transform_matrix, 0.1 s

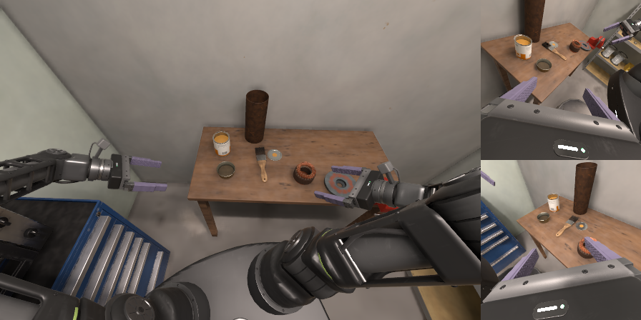R 259 -408 241, 71 35 -61, 52 -85 11, 110. L 461 128 247, 1 -81 -59, -98 -13 17, 110. Camera 42 -24 794, 57 -19 -80, -32 -95 0
right matrix: 0.475 0.517 0.712 0.259 0.393 -0.849 0.354 -0.408 0.787 0.112 -0.606 0.241; gripper: 0.110
left matrix: 0.216 -0.976 0.006 0.461 -0.578 -0.133 -0.805 0.128 0.787 0.170 -0.593 0.247; gripper: 0.110

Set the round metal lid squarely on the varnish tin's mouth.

right matrix: 0.475 0.517 0.712 0.260 0.393 -0.849 0.354 -0.408 0.787 0.112 -0.606 0.241
left matrix: 0.216 -0.976 0.006 0.460 -0.578 -0.133 -0.805 0.128 0.787 0.170 -0.593 0.247
